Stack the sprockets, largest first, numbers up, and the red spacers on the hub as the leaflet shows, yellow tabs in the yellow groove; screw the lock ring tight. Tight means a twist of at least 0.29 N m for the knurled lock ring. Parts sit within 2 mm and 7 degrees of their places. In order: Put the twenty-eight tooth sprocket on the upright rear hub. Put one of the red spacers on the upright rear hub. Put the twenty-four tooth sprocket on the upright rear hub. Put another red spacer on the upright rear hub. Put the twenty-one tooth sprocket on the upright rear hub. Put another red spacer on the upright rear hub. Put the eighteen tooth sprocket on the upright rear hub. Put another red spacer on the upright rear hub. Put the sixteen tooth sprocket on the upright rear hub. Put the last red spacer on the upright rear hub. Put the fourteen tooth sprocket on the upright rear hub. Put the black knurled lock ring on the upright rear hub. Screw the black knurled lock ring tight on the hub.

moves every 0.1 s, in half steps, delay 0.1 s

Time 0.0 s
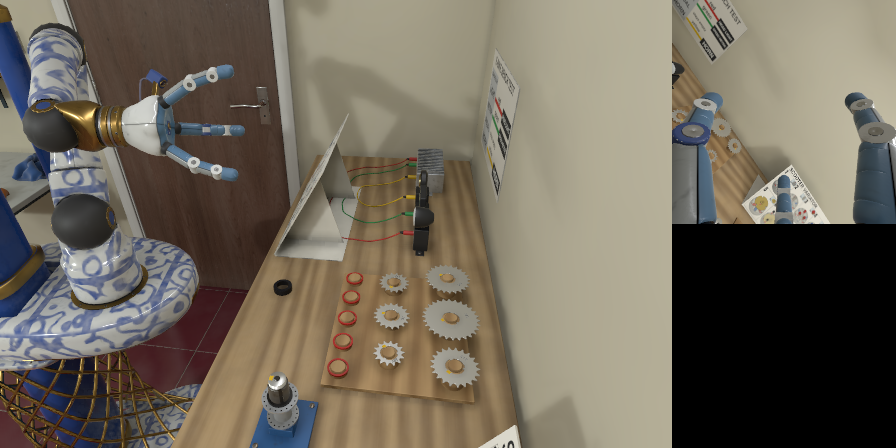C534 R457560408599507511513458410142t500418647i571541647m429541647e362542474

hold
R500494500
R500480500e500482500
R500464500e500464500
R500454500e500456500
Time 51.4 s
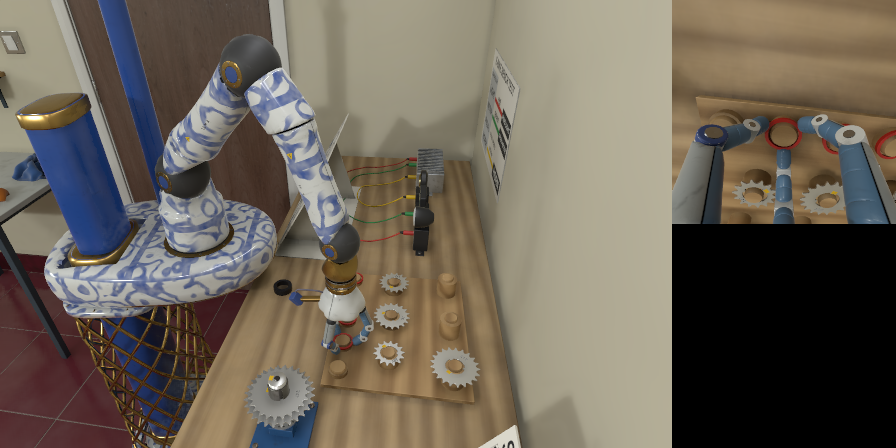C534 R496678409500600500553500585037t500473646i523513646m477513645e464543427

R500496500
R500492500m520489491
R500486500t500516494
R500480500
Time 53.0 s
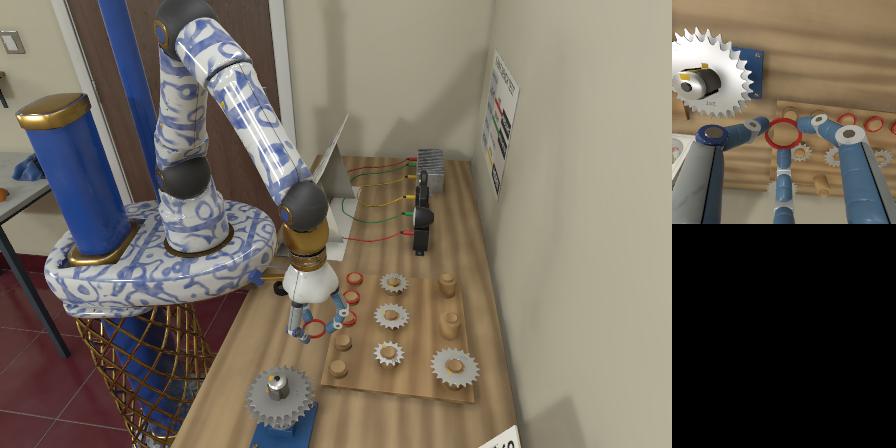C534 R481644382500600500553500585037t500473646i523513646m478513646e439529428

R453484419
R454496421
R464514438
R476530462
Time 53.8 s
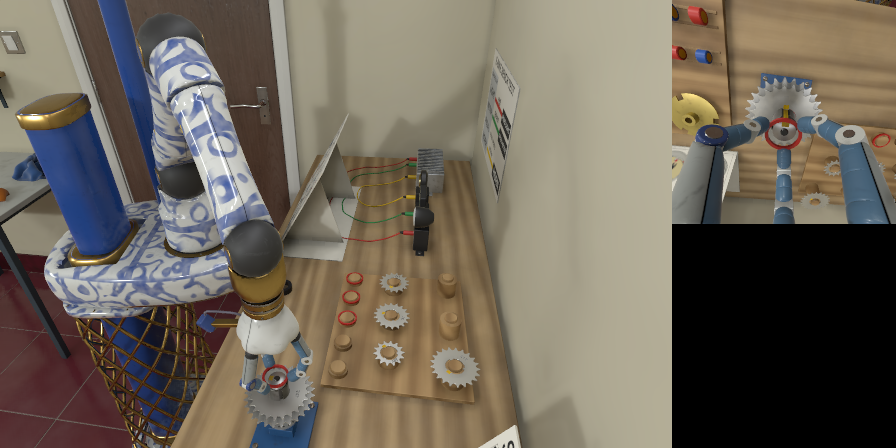C534 R470648364500600500553500585037t500473646i523513646m478513646e438534418

hold
hold
R501502502
R503506501
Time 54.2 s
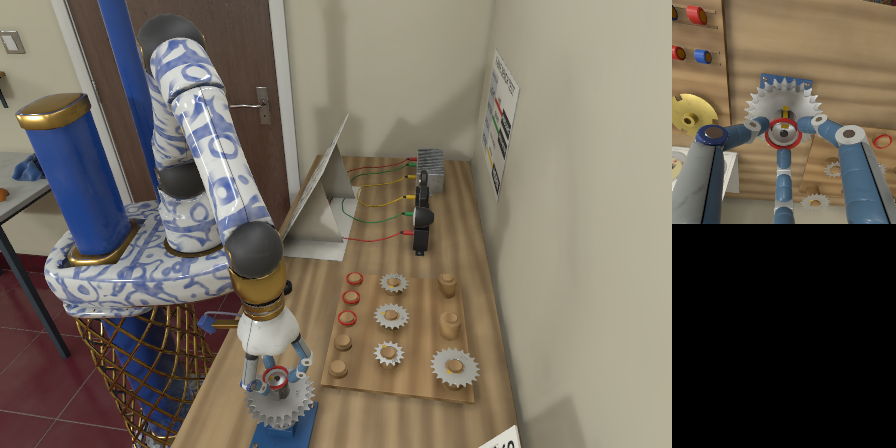C534 R470648364500600500553500585037t500473646i523513646m478513646e438534418

R503510501
R500512500
R500516500
R500518500
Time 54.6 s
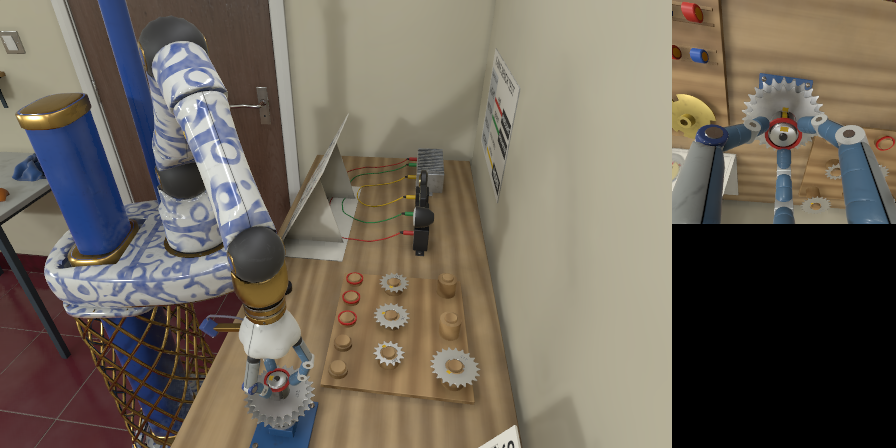C534 R470651364500600500553500585037t500473646i523513646m478513646e439535416

R500518500
R500516500
R500512500
R500508500
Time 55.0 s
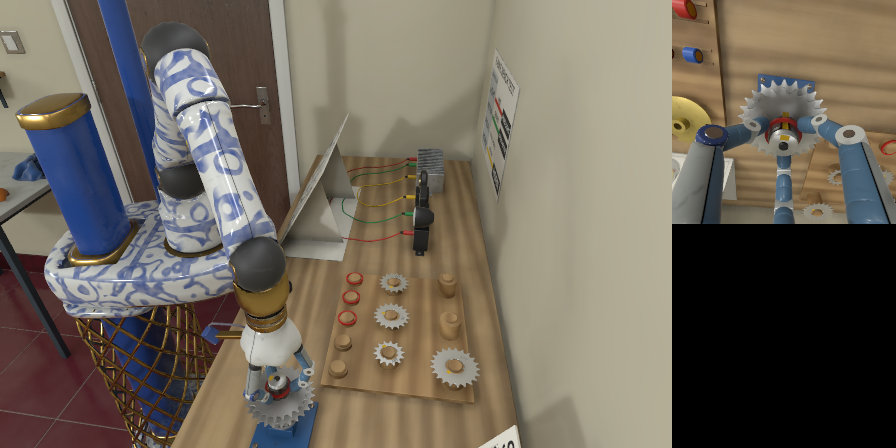C534 R470654364500600500553500585037t500473646i523513646m478513646e440536415

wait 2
Rt500516493m519488490
hold
Rt500512496i485492494m514491494
Rt500504498i495497498m505497498
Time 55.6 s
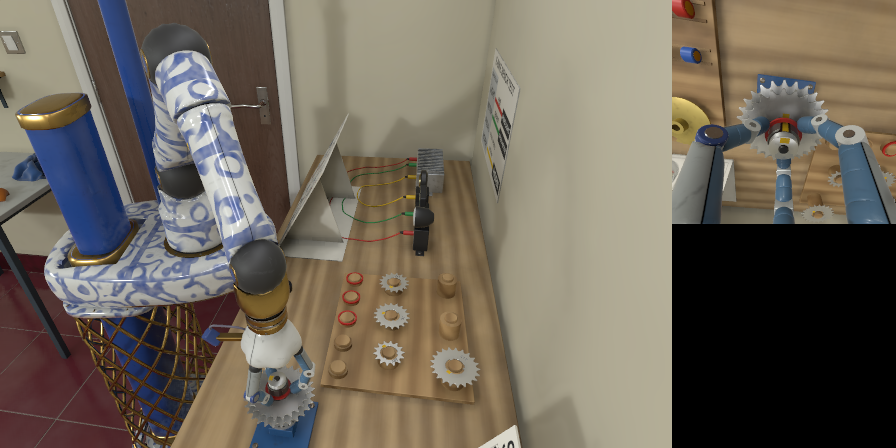C534 R470655364500600500553500585037t500473646i523513646m477513646e440536415

Rt500499500i501500500m500501500
Rt500499500i501500500m499501500
Rt500498500i501501500m499501500
Rt500498500i501501500m498501500
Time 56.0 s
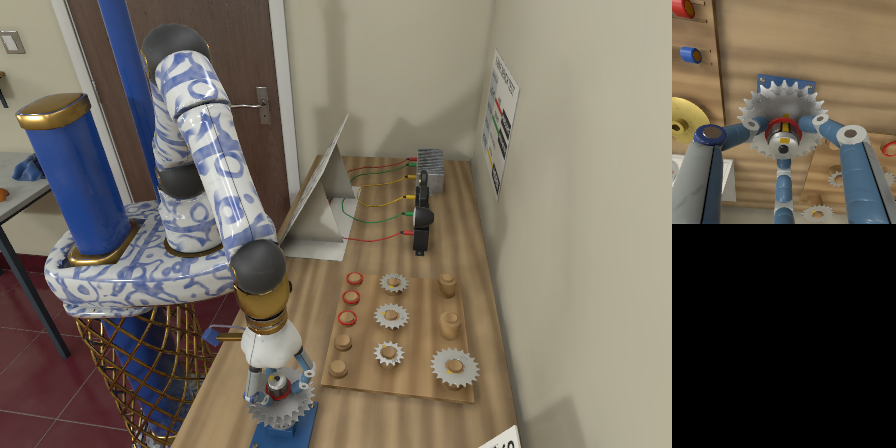C534 R470655364500600500553500585041t500471646i525514646m476514646e440536415

Rt500494500i505503500m495503500
Rt500489500i510506500m490506500
Rt500485500i514508500m486508500
Rt500483500i516510500m484509500
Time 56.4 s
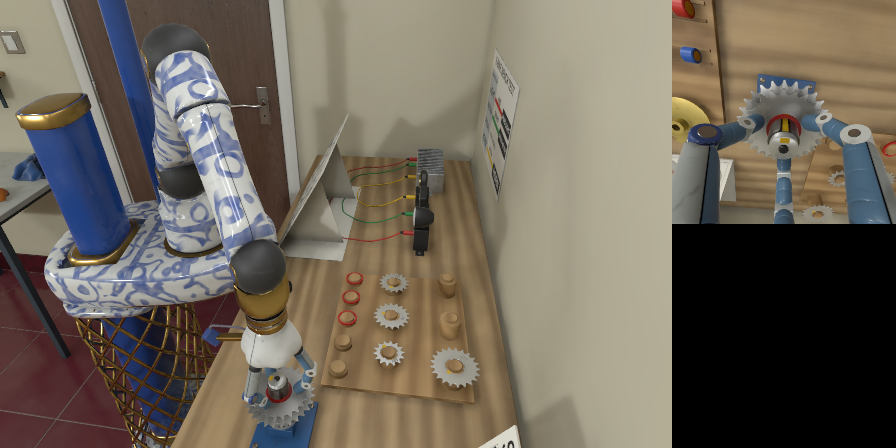C534 R470655364500600500553500585063t500459646i534519646m466519646e440536415

Rt500484500i515509500m485509500
hold
hold
hold
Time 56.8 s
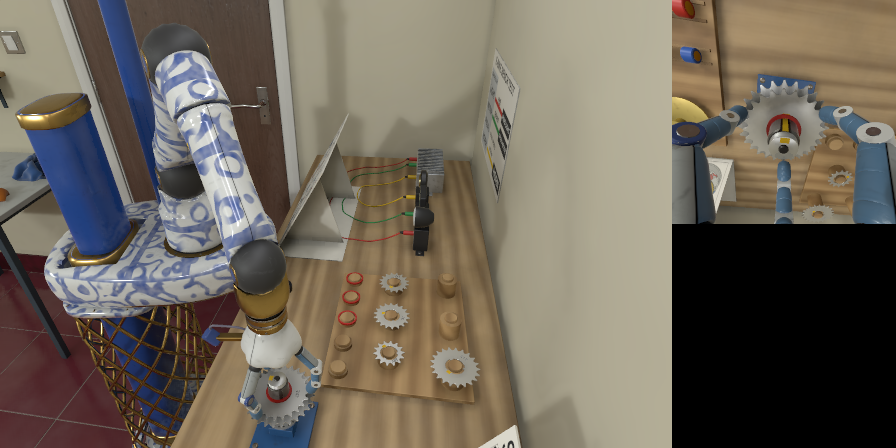C534 R470655364500600500553500585096t500444646i548528646m452528646e440536415

hold
Rm499500500
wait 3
R500496500
R500490500e503496508
R498480501e500492513
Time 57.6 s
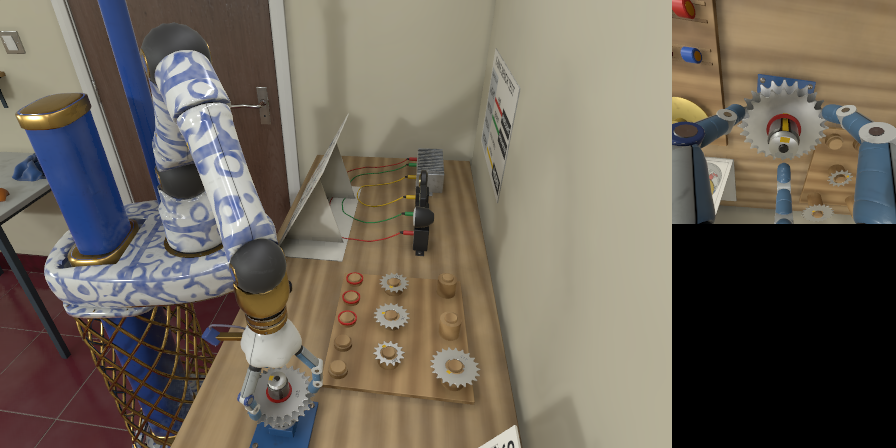C534 R470654364500600500553500585096t500443646i548528646m451528646e440536415

R499472503
R501470502
R502472499500498500500
R507468502500492500500
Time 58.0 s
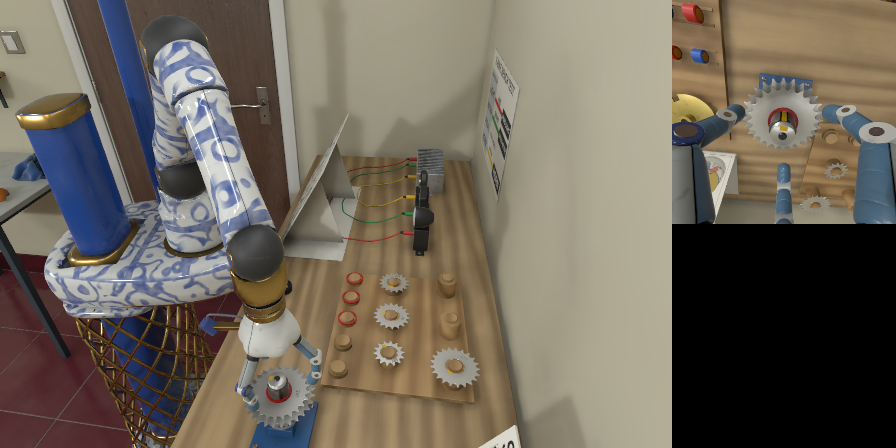C534 R471647364500600500552500586096t500443646i548528646m451528646e439533418

R518466504500486500500
R547476513500480500500
R574492519502476499500
R591502524500474500500
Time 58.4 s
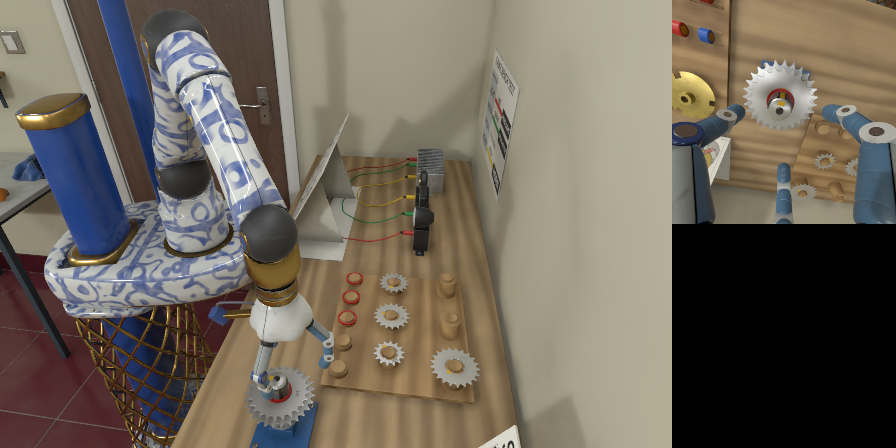C534 R482643367500600500538500593096t500443646i548528646m451528646e441533420

R596506526500474500500
R598510526500474500500
R598516526500474500500
R595522524499474498500
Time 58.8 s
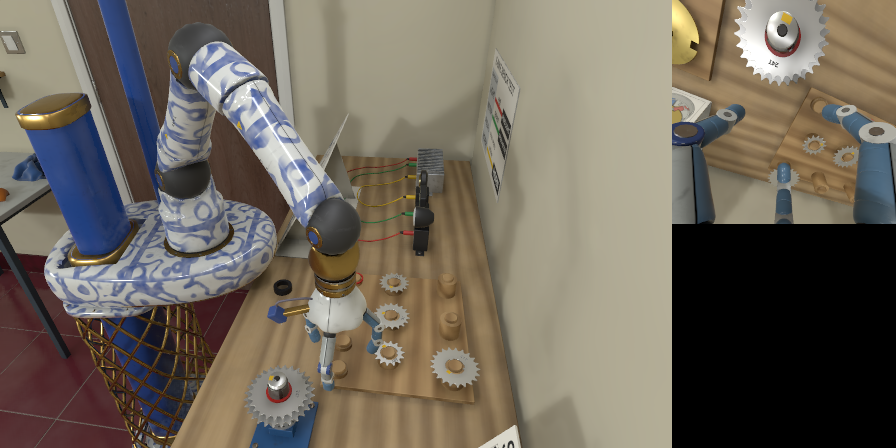C534 R503646373499600500519500598096t500443646i548528646m451528646e451539418

R594524527499474498500
R593526525499474498500
R593526525499474498500
R593528525499474498500
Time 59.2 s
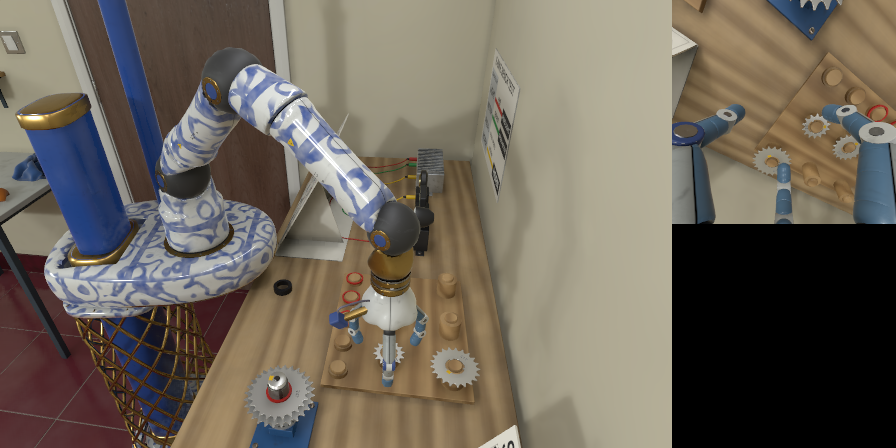C534 R523652378499600500499500600096t500443646i548528646m451528646e462548417

R593528525499474498500
R593528525499474498500
R589530524499474498500
R572536520499474498500
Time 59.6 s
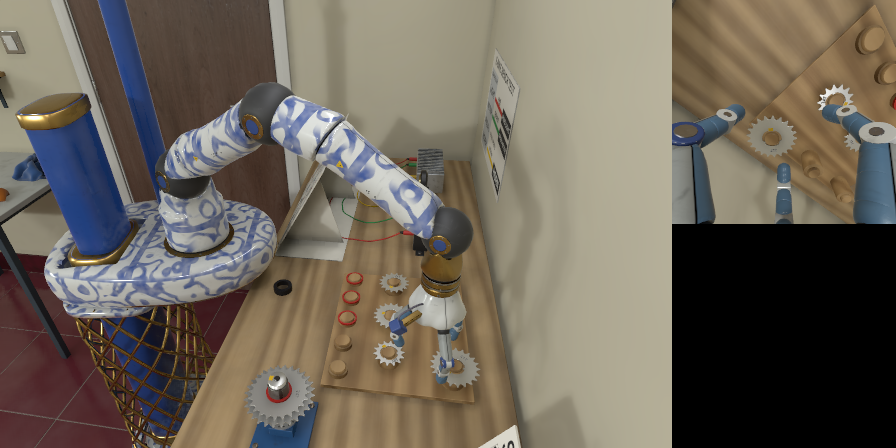C534 R541657383499600500482499598096t500443646i548528646m451528646e474562416

R553538513499476498500
R532530506499480498500
R516520503499486498500
R505510502499492498500
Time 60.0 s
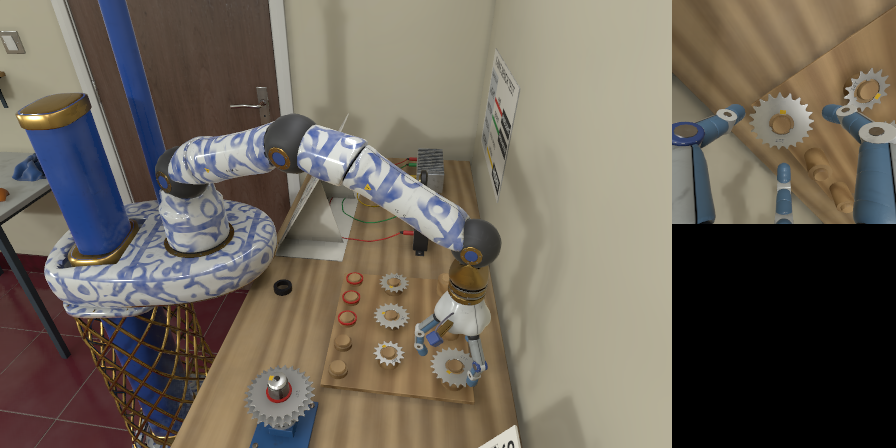C534 R549664385499600500467499594096t500443646i548528646m451528646e480572416

hold
hold
hold
R501508497500502500500
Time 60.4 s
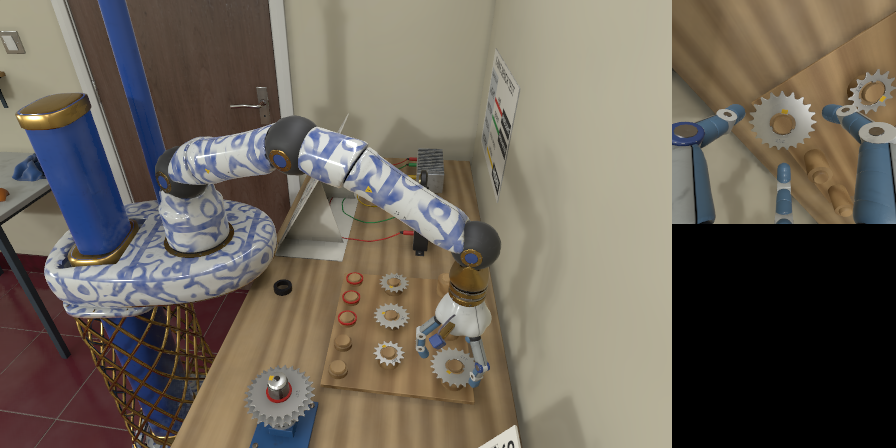C534 R549664385500600500467500594096t500443646i548528646m451528646e480572416

R501516496
R501522497
R500520500
R500518500
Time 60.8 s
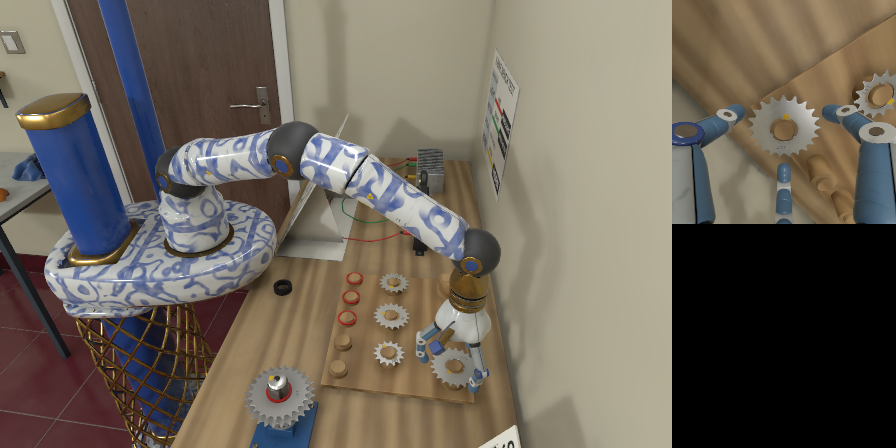C534 R549669385500600500467500594096t500443646i548528646m451528646e481575416

R500512500
R500506500
hold
hold
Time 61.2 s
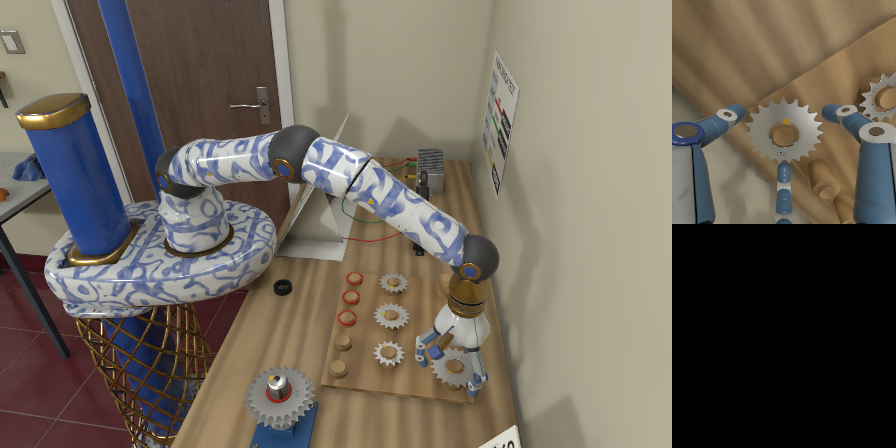C534 R549670385500600500467500594096t500443646i548528646m451528646e481575416

hold
Rt500506500i495497500m505497500
Rt500511500m509495500
Rt500505500m505497500
Rt500500501i496497500m501500500
Rt500502500i497498500m503498500
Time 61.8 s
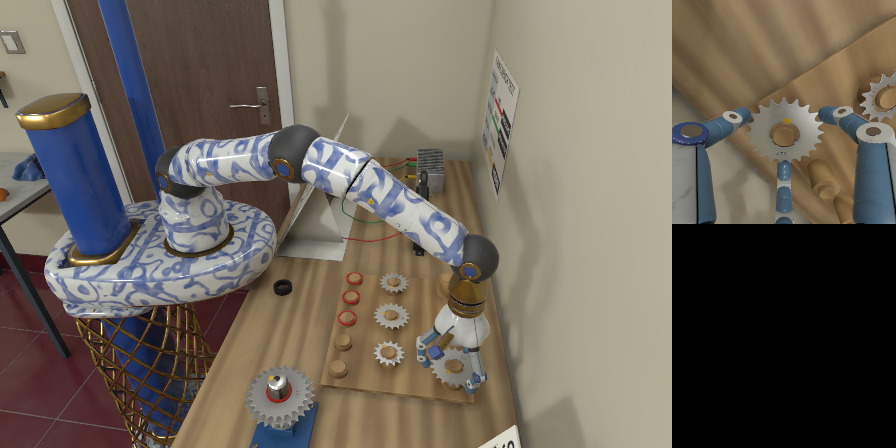C534 R549670385500600500467500594086t500449646i544525646m456526646e481575416

Rt500507500i493496500m508495500
Rt500508499i492496499m509495499
hold
Ri492495499
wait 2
R500494500
R500488500
R500480500
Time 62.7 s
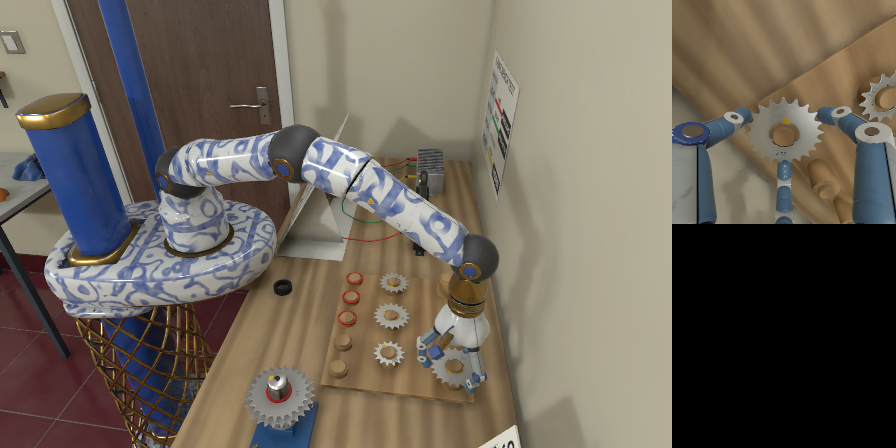C534 R549669385500600500467500594083t500451646i543525646m457525646e481575416

R498472501500502500500
R496464499500508500500
R489456498500514500500
R468450492500520500500
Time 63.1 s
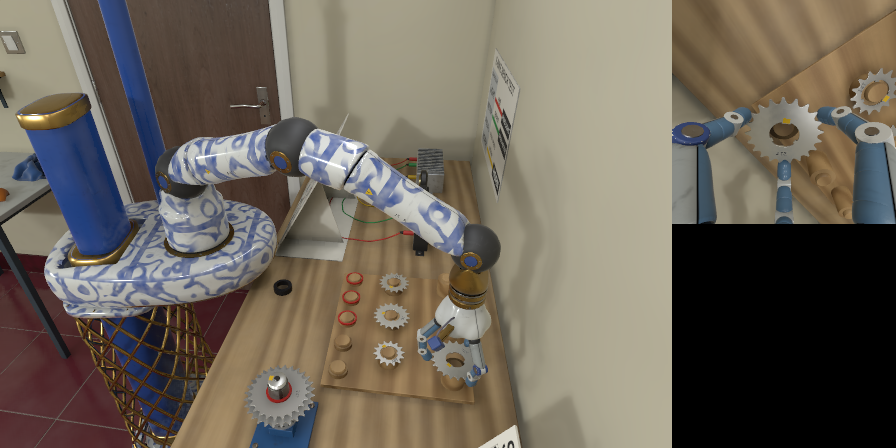C534 R548663385500600500471500596083t500451646i543525646m457525646e479570416

R444446483500524500500
R418454477501526502500
R405464476501526502500
R400470473501526502500
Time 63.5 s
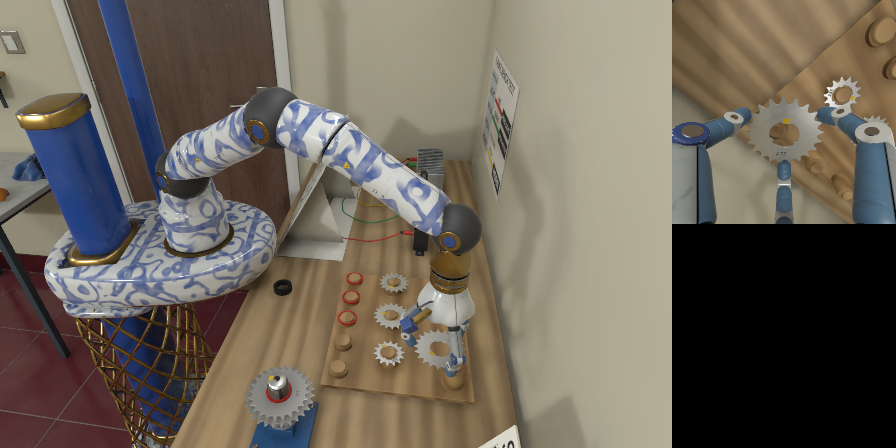C534 R535653381500600500488500599083t500451646i543525646m457525646e468554416

R398470474503526501500i491496499
R398470474503526501500e444446511
R398472474501526502500e448450514
R400474473501526502500
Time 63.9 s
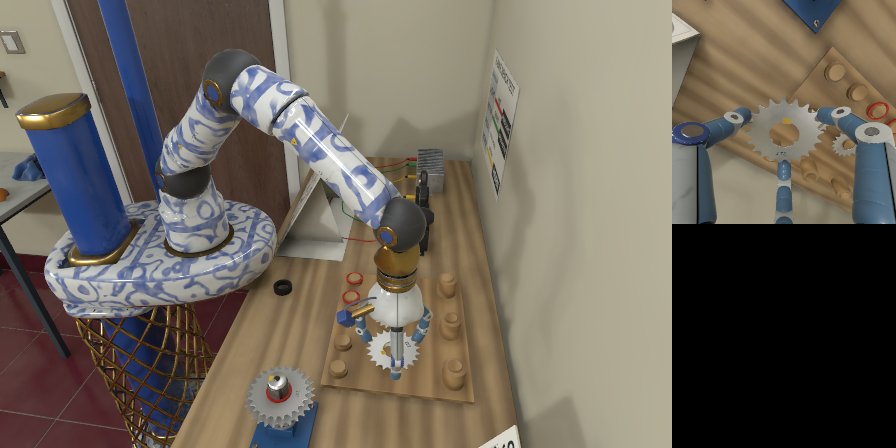C534 R513647375500600500508500600083t500451646i543525646m457525646e455542418

R399476471501526502500
R397482472501526502500
R395486472501526502500
R395492472501526502500
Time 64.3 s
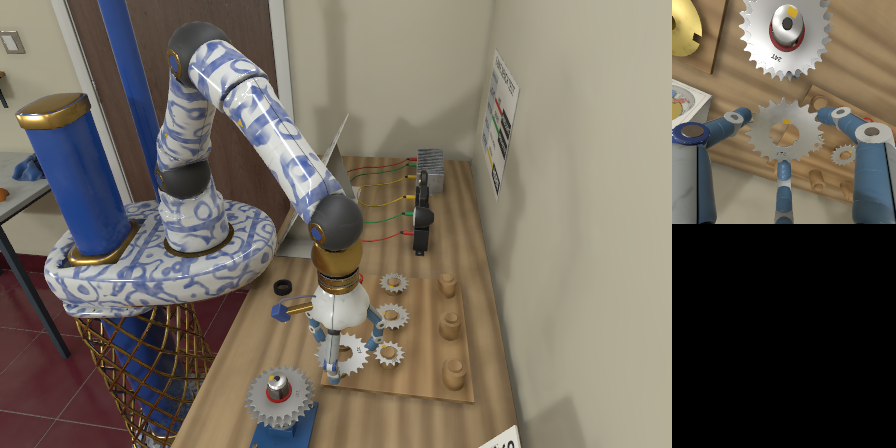C534 R488642369500600500530500595083t500451646i543525646m457525646e444534420

R400500473501526502500
R423514478501524502500
R446526485501524502500
R474526492500520500500
